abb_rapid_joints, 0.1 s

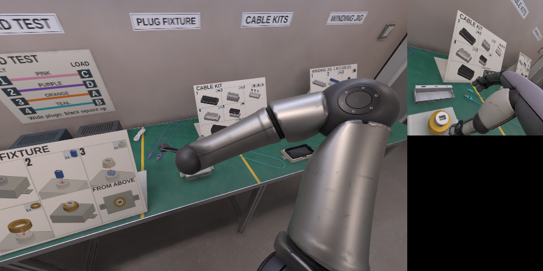R joints 155 37 28 133 66 77 -32, 476 -211 960, 43 -5 -90, 45 -85 27, 70, tips 12 -2 104, 20 81 105, 5 80 105, -8 34 55. Torso joints 675. Base. Camera 125 -42 1358, 67 -37 -64, -48 -88 0
MoveAbsJ [154.7,37.3,27.6,132.7,65.8,77.3,-31.5], vmax, fine, tool0;
g_MoveTo 70.2;
Set_thumb [12.3,-2.2,104.5];
Set_index [20.3,80.8,105.5];
Set_middle [5.1,80.3,105.4];
Set_ring [-8.4,34.2,55.1];
Set_torso [674.8];
Set_base [0.0,0.0,0.0];

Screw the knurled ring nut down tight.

MoveAbsJ [155.4,37.5,27.2,133.8,64.1,77.4,-30.8], vmax, fine, tool0;
g_MoveTo 70.1;
Set_thumb [12.4,-2.1,104.5];
Set_index [20.3,80.9,105.5];
Set_middle [4.9,80.3,105.4];
Set_ring [-8.9,34.3,54.6];
Set_base [0.2,0.0,0.0];
